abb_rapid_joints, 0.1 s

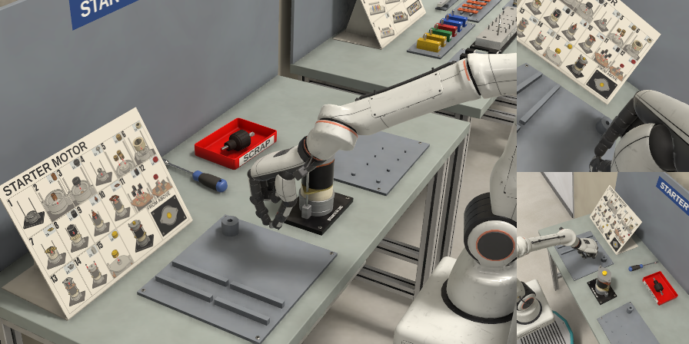R joints -19 -15 133 -36 33 33, 506 123 100, 1 0 -100, 100 -5 1, 0, tips 21 53 176, 23 79 178, 9 62 93, -14 58 82, -31 59 74. Torso joints 437. Base. Camera -232 1410 1109, 44 -74 -51, -86 -52 0
MoveAbsJ [-18.9,-15.0,133.1,-35.6,33.4,33.1], vmax, fine, tool0;
g_MoveTo 0.0;
Set_thumb [21.2,53.1,175.8];
Set_index [23.1,79.1,177.8];
Set_middle [9.0,62.0,92.6];
Set_ring [-14.0,57.9,81.7];
Set_little [-30.6,58.6,74.2];
Set_torso [436.8];
Set_base [0.0,0.0,0.0];

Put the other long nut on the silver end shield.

MoveAbsJ [-17.6,-18.2,128.0,-31.2,42.2,22.1], vmax, fine, tool0;
Set_thumb [22.3,63.9,172.3];
Set_index [24.4,68.7,174.4];
Set_middle [9.0,63.0,89.5];
Set_ring [-14.0,58.4,80.3];
Set_little [-30.3,59.0,72.9];
